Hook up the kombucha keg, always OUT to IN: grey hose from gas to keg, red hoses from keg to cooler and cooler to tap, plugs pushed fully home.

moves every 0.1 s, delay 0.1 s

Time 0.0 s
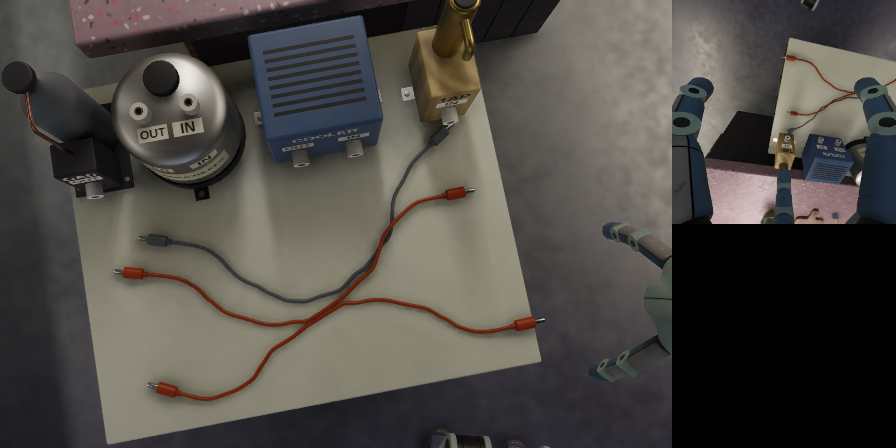C583 R579672251500600500401500514142t500418647i571541647m429541647e590606165

hold
B500501500
B500503501
B500506503
B500510505
B499514506
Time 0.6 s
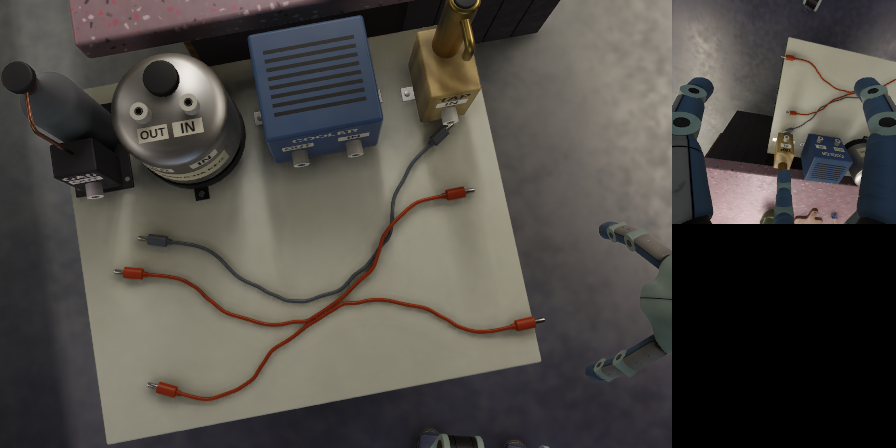C583 R577672251500600500401500514142t500418647i571541647m429541647e588606165

B499517507
B499519509
B499522510
B499525511
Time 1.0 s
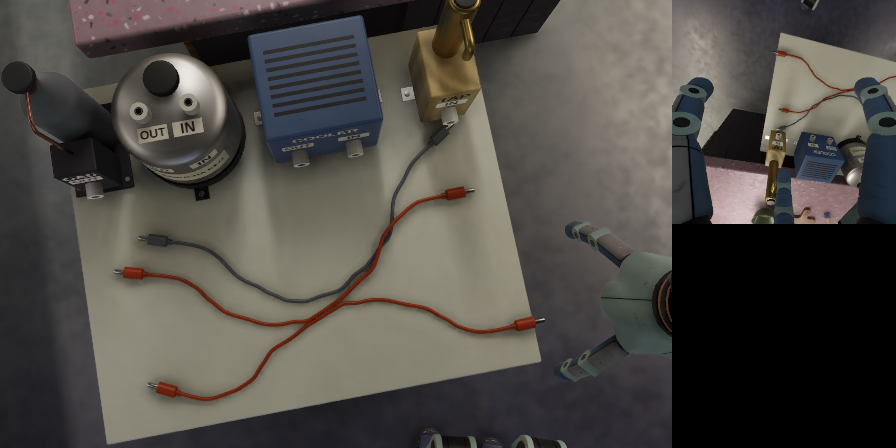C583 R567672251500600500401500511142t500418647i571541647m429541647e579606166

B499528512
B499530513
B499532514
B498534515
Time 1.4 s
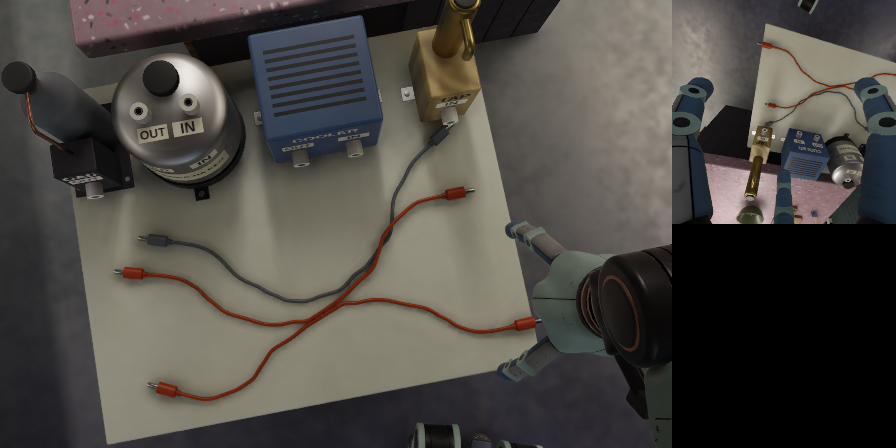C583 R551672252500600500400500508142t500418647i571541647m429541647e566606166

B498535516
B498537517
B498537517
B498538517
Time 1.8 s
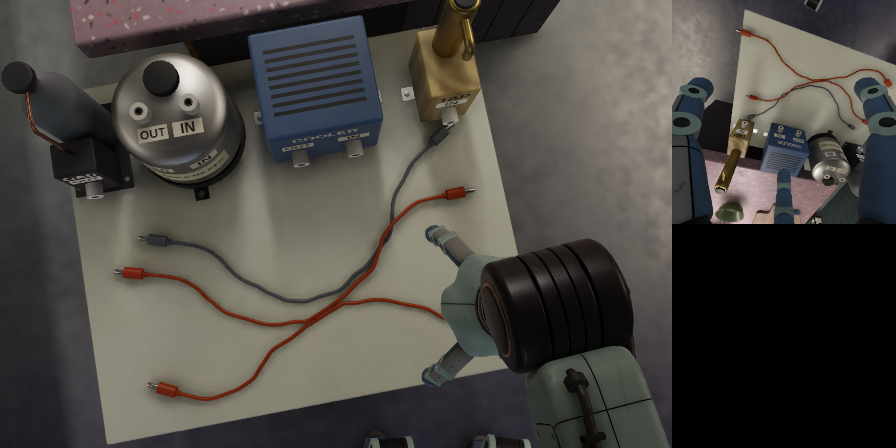C583 R533672251500600500400500504142t500418647i571541647m429541647e553606166

B498539517
B499539517
B499539517
B498540518
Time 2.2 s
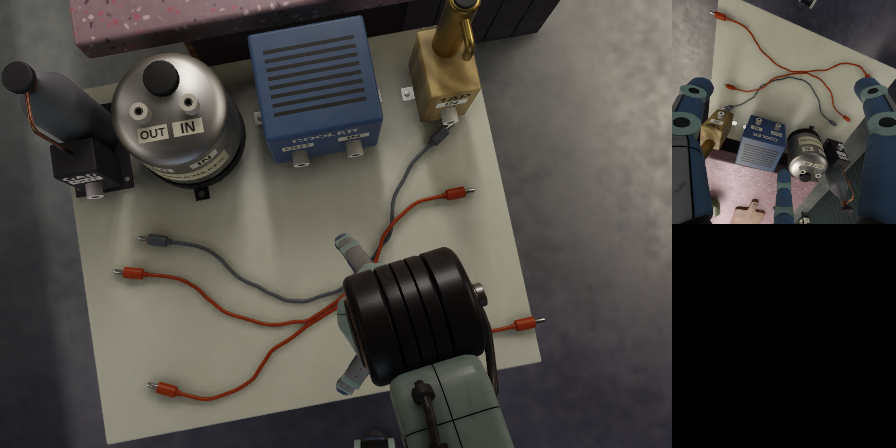C583 R508672249500600500400500498142t500418647i571541647m429541647e531606166

B498539518
B498538517
B498536516
B498535516
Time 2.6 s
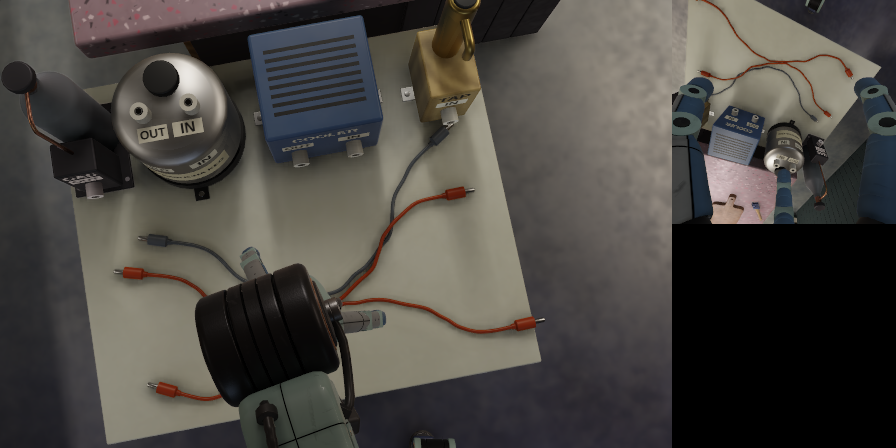C583 R486672246500600500400500492142t500418647i571541647m429541647e513606164

B499533515
B499532514
B499530513
B498528512
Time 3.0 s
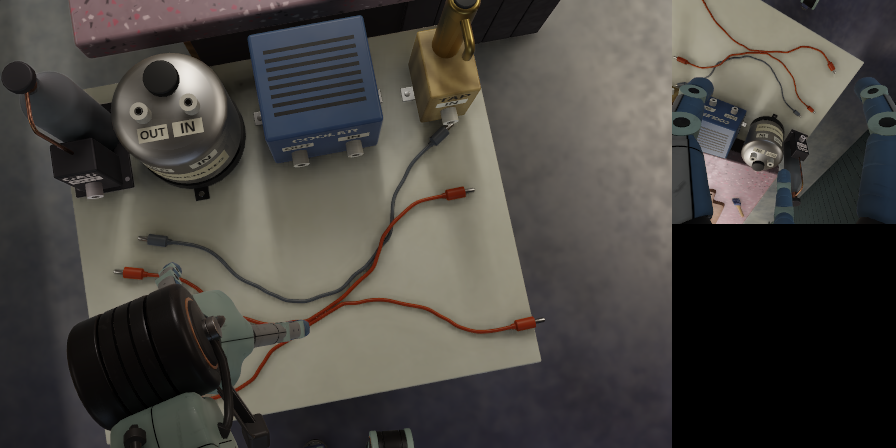C583 R467672243500600500401500488142t500418647i571541647m429541647e499606162

B499525511
B499522510
B499519509
B499517508
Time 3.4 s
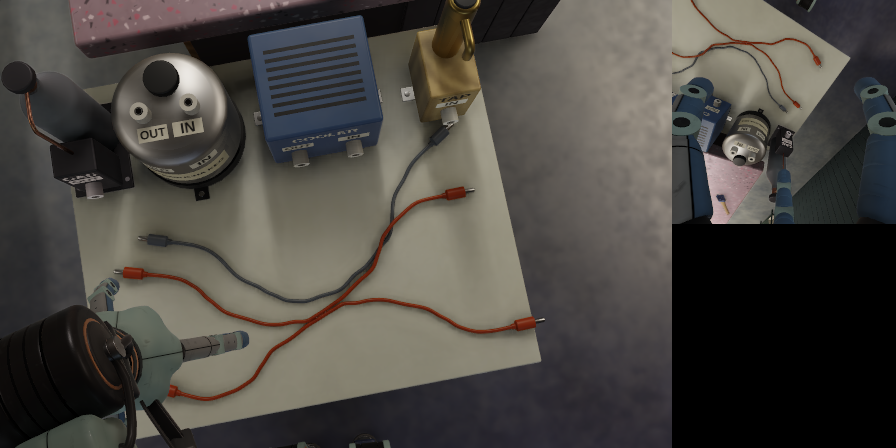C583 R454672239500600500401500485142t500418647i571541647m429541647e489606160

B500514506
B500511504
B500507503
hold
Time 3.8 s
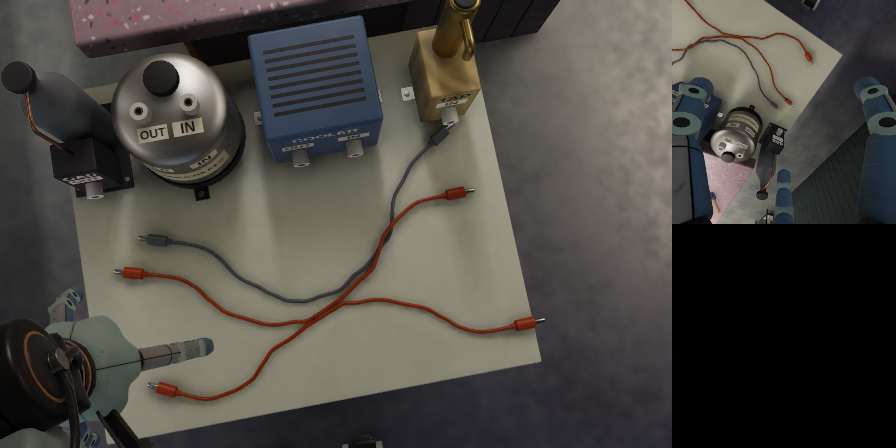C583 R446672238500600500401500483142t500418647i571541647m429541647e484606159

hold
hold
hold
hold
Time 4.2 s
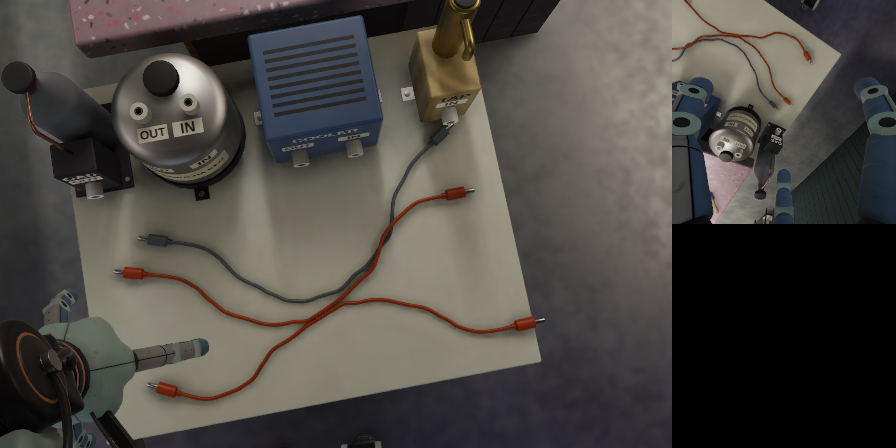C583 R446672238500600500401500483142t500418647i571541647m429541647e484606159

R500505500499499499500t500505500i495497500m505497500
R500510500499498498500t500512500i490494500m510494500
R498514502503493497500i490494500m510494500
R497516503508488496500t500510499i491495499m509495499
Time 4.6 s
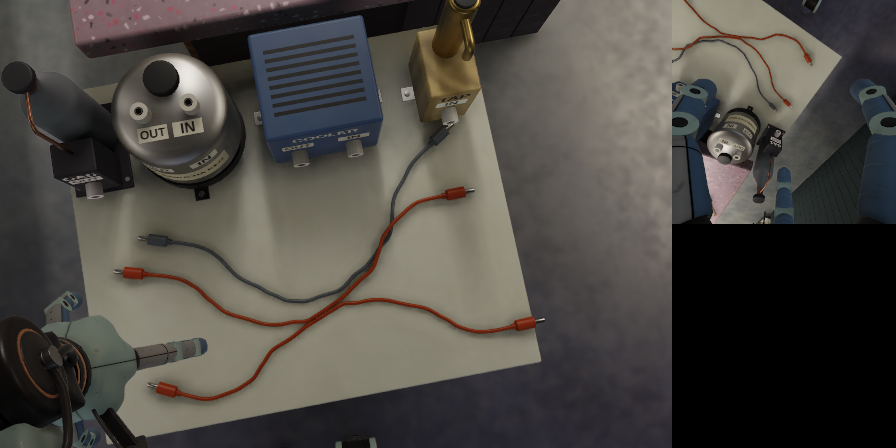C583 R446675238502600500402502480131t500426647i563537647m437536647e483606160

R497518503511482495500t500506500i491495500m509495500
R497520504513477494500t500505500i490495500m510495500
R496520505514475493500t500505500i490494500m510494500
R496519505514475493500t500507500i490494500m510494500
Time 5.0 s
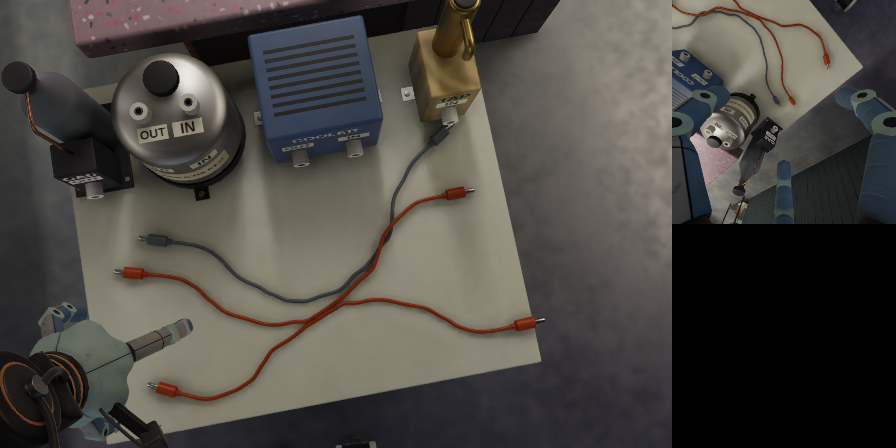C583 R445682240507599515410513458111t500434647i554531647m446531647e484605156

R496520505514474493500t500508500i490494500m510494500
R496521505513473493500t500508500i490494500m510494500
R496522506512473493500t500508500i490494500m510494500
R496523506511473492500t500508500i490494500m510494500
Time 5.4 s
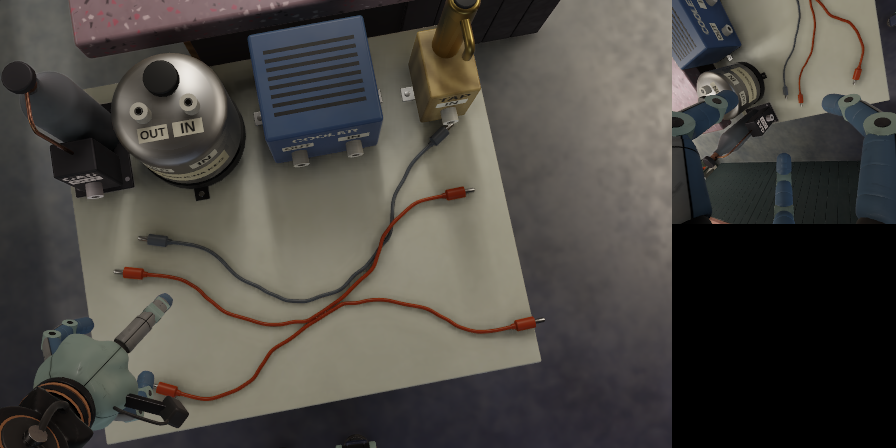C583 R443692243507592540439535429084t500444647i541524647m459524647e487604152

R496524507510472492500t500509500i489494500m511494500
R496525508509472493500t500511500i489494500m511494500
R496526509508473493500t500512500i489494500m511494500
R496528509507472493500t500512500i495497500m505497500
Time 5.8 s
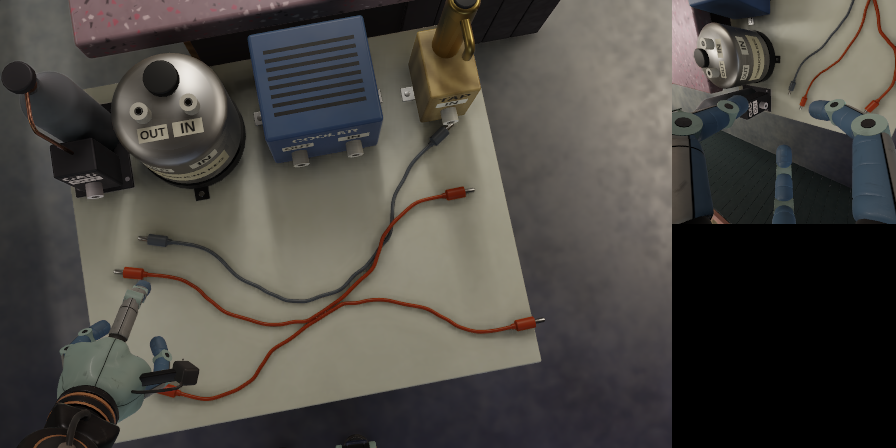C583 R441702247497584553477551417058t500456647i529517647m471517647e486604153

R496528509506472494500t500512500i495497500m505497500
R496529510506472495500t500512500
R495530510505472496500t500507498i489494496m511494496
R495530511505472497500t500504500i499499500m501499500
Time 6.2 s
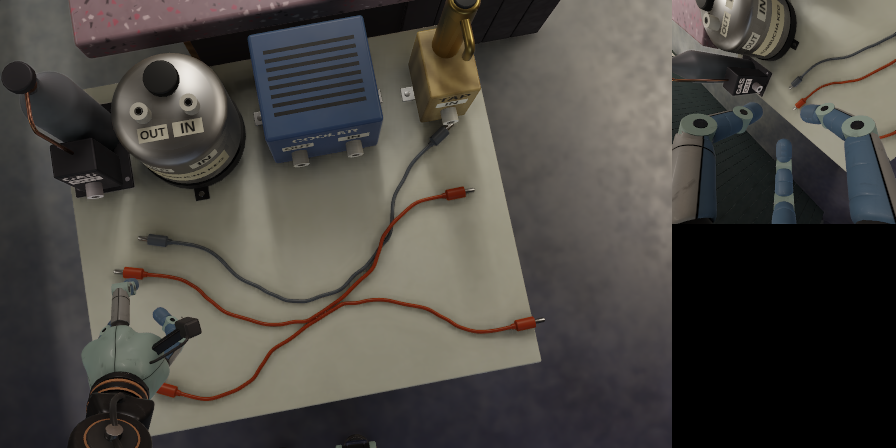C583 R438715251481581556517559421039t500471647i523513647m477513647e482606161

R495530511504472498500t500508497i491495496m509495496
R495529511503474499500t500502501i504502502m496502502
R495527510503475501500i504502501m496502501
R496527510503474502500
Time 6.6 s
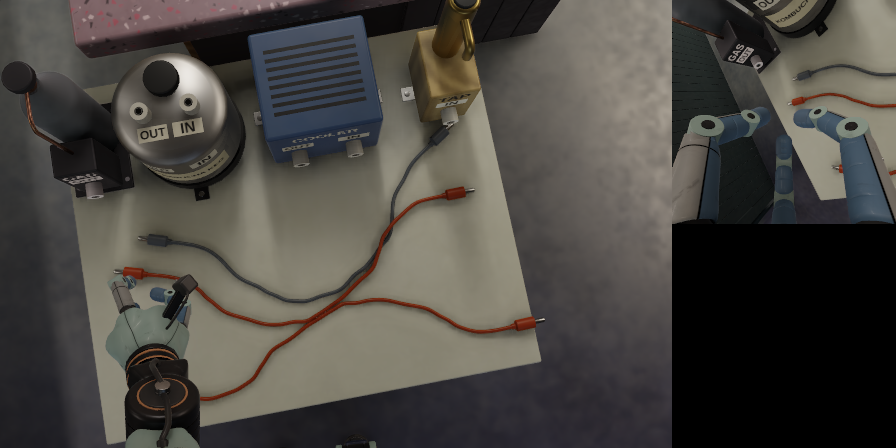C583 R436726255464579550545562435025t500477645i517510645m483510645e480610171

R496527510503474504500
R495527510503475505500
R495527510503475506500
R495528510503475506500
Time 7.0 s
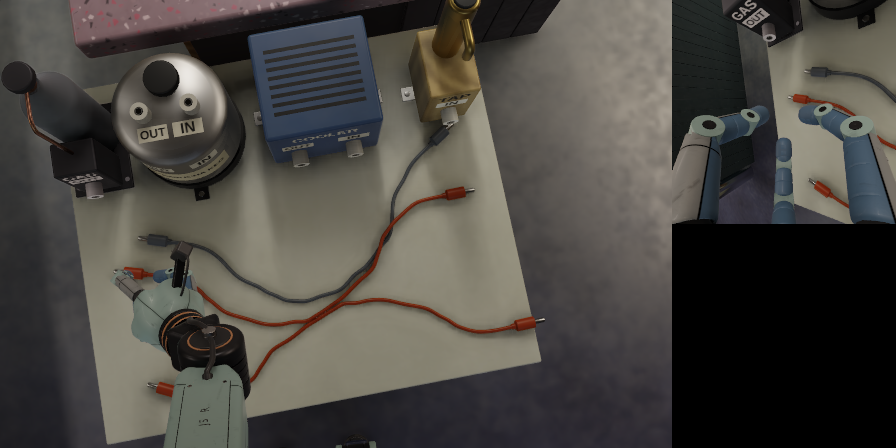C583 R433739259441574533564567463036t500474647i522513646m478513646e480623192

R494531510503476507500
R493533509503478507500
R492532507502483506500
R492529506501488504500
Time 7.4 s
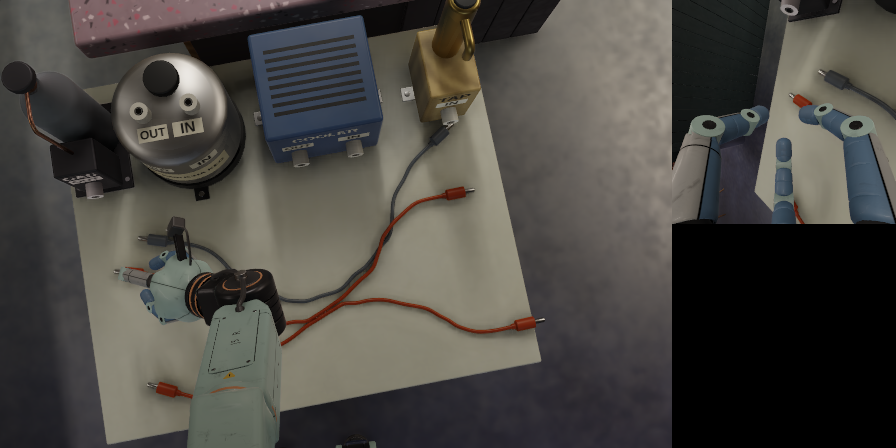C583 R430753262427567513566575489036t500474647i523513646m477513646e481640209

R494521504501494502500
R496513502500498501500
R498506500
R499501500
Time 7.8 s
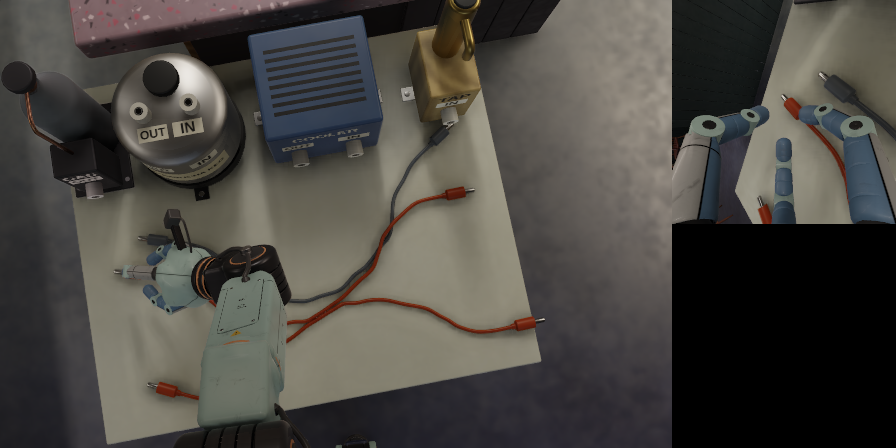C583 R427761263424564506564577495036t500474647i523513646m477513646e480647213

hold
hold
R494504500500502500500
R488509501500503500500
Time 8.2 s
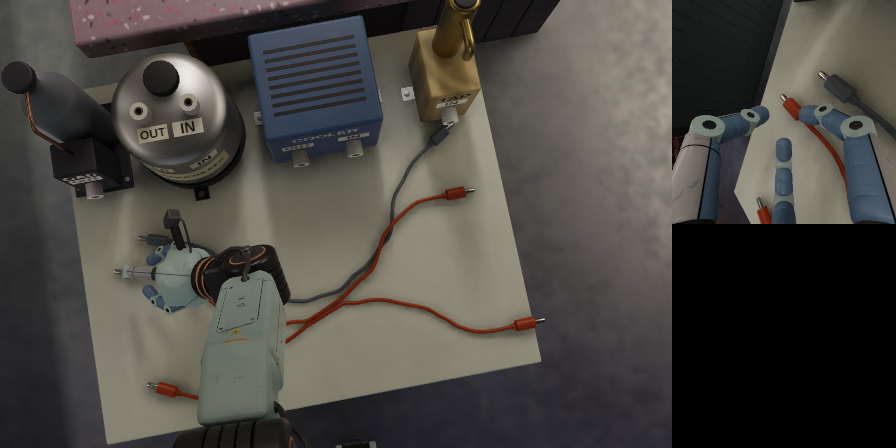C583 R426762263424564507564577494036t500474647i523513646m477513646e479647213

R485512502
R486512502500501500500
R488511501
R492509500
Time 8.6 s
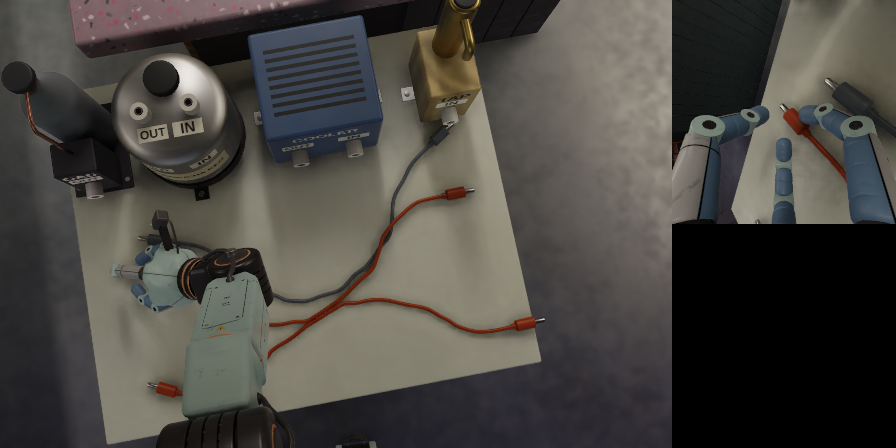C583 R420767264424564509564577492036t500474647i523513646m477513646e476651215

R497506496
R500504490500499500500
R501502482500497500500
R502500473500496500500
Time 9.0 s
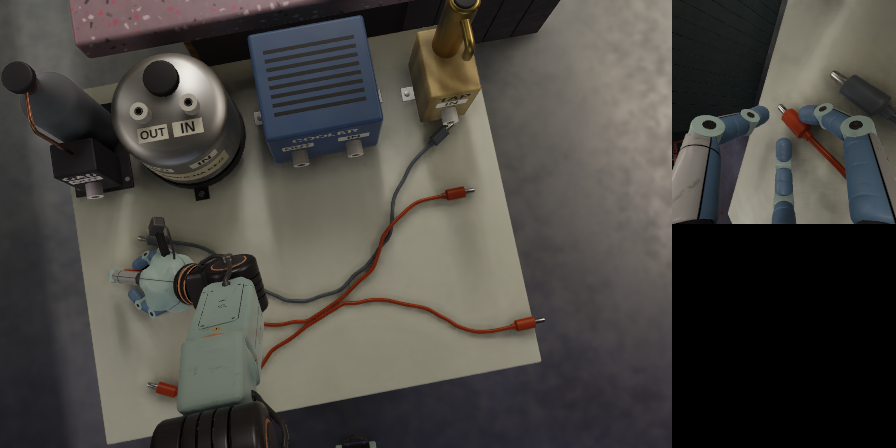C583 R420769260424564507564577494036t500474647i523512646m477513646e475651215

R503499466500495500500
R503500462500494500500
R504500462500494500500
R505500464500494500500
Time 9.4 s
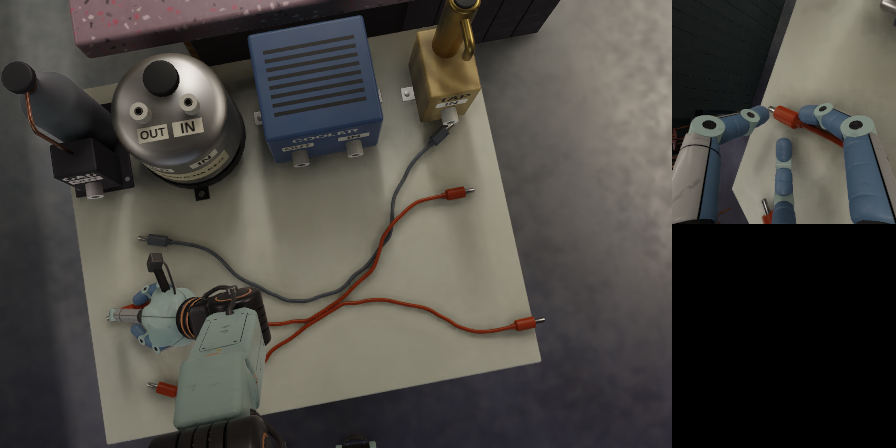C583 R421768244423564502564577499036t500474647i523513646m477513646e475647213

R505499471499495500500
R504498479499496500500
R503494489
R501489497
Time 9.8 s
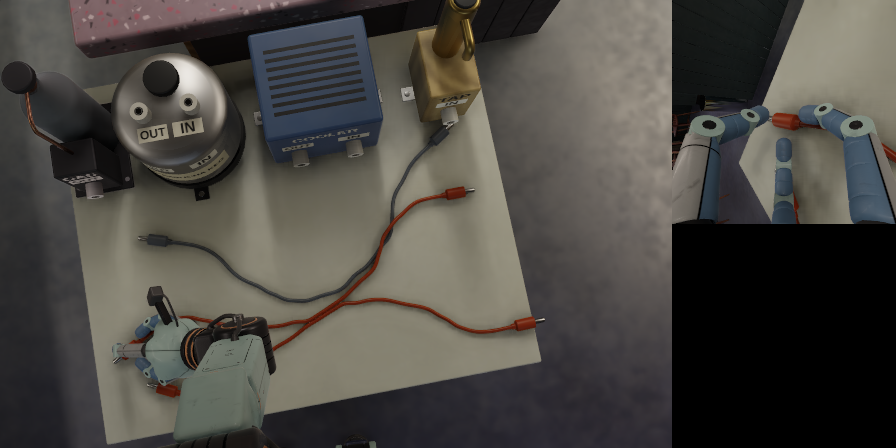C583 R423768235423564497564577502036t500474647i523513646m477513646e475645211

R499486503
R499487505
R499491504
R500497502500501500500
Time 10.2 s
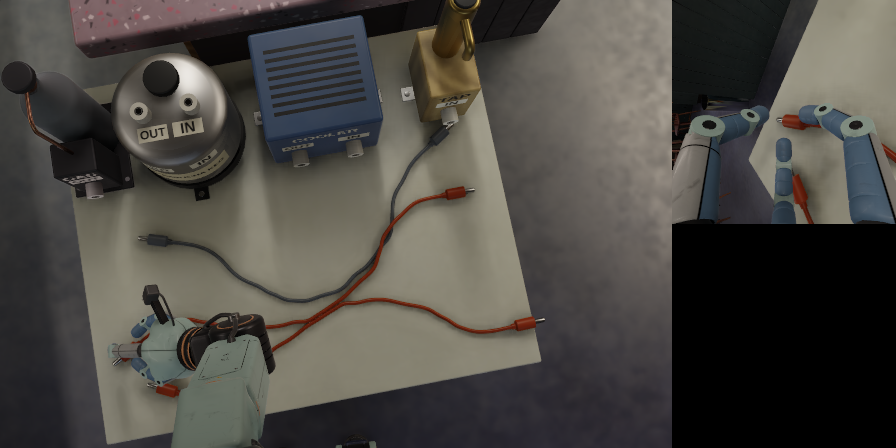C583 R422762236423564497564577502036t500474647i523513646m477513646e476640208

hold
hold
R501499505501500500500
R503498511502501500500
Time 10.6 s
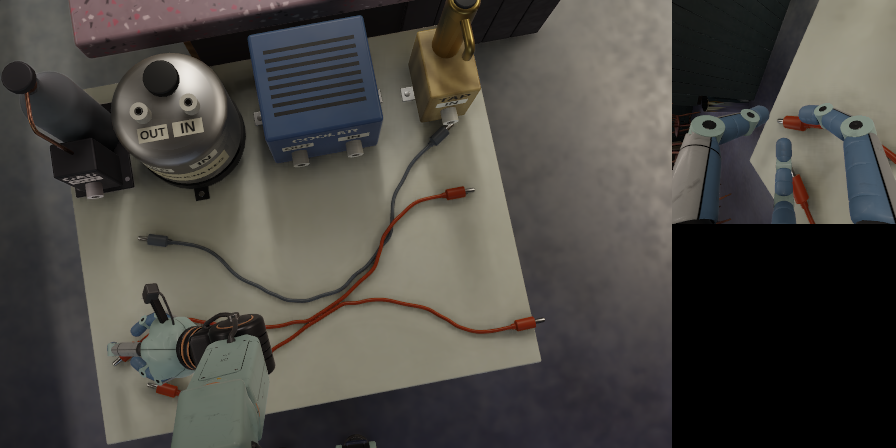C583 R423762237423564498564577502036t500474647i523513646m477513646e476640208

R507497520502503501500
R512497529501504503500
R518497539499506505500
R522497546498507506500
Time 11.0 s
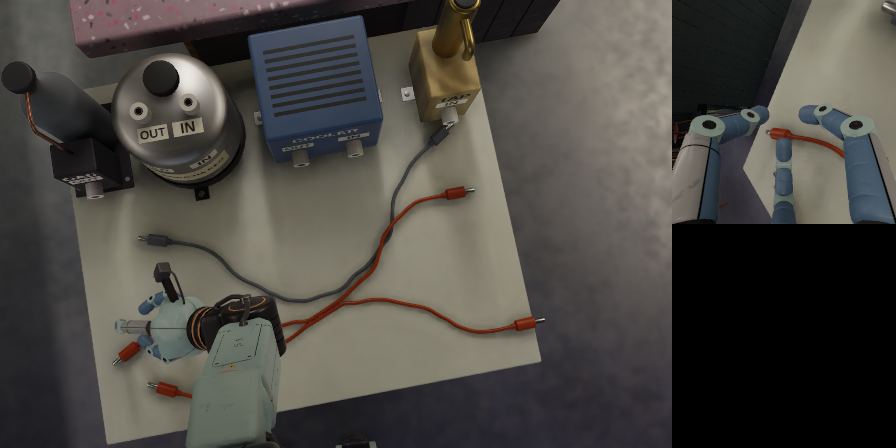C583 R428760249421561503561579499036t500474647i523513646m477513646e481643211

R524499550498507506500
R523501548499506506500
R517503541500504505500
R511505534501503504500
